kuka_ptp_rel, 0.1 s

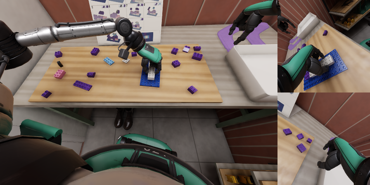R joints 64 40 -30 92 47 -87 17, 629 -254 161, 1 0 -100, 99 15 1, 32, tips 15 14 124, 15 79 125, 6 43 74, -10 40 66, -21 39 60. L joints 92 50 -91 109 103 -51 -32, 458 56 54, 0 -2 -100, -11 99 -2, 14, tips 15 -28 124, 15 -68 125, 6 -45 62, -10 -43 56, -22 -42 51. Torso joints 210. Base. Camera 141 19 420, 46 16 -87, 25 -97 -4

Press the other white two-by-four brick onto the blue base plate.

R: GRIP(31.8)
L: PTP_REL {A1 -0.25, A2 -0.12, A3 -0.02, A4 -0.32, A5 -0.03, A6 0.10, A7 -0.29}
L: GRIP(0.0)
